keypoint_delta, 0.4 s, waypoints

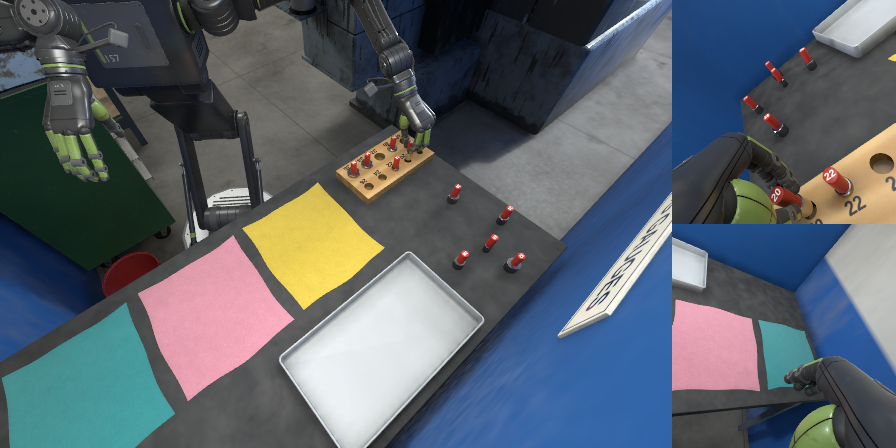R -444 432 463, 0 100 0, 7 0 -100, 96, tips 15 -12 123, 21 106 124, 4 106 125, -13 107 122, -28 104 102. L 200 623 682, 2 100 -4, -64 4 77, 8, tips 15 -35 124, 24 -56 125, 7 -58 125, -10 -43 56, -22 -42 51. Base. Camera 705, -1 83 56, 100 1 0

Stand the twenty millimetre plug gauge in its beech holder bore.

R500500500 L499505499505499496495500508t502480493i498509497m499510495r500500500l501501501
